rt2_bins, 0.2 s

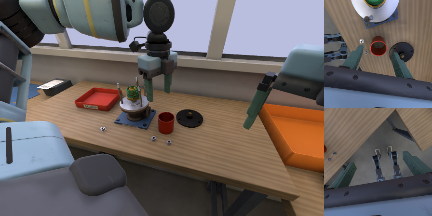R 432 17 207, 0 0 -100, 0 -100 0, 110. L 457 336 149, 0 0 -100, 100 0 0, 67. Camera 203 63 357, 57 58 -58, 71 -70 0

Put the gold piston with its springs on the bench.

0 128 128 128 128 128 128 0 121 152 149 128 128 128 100
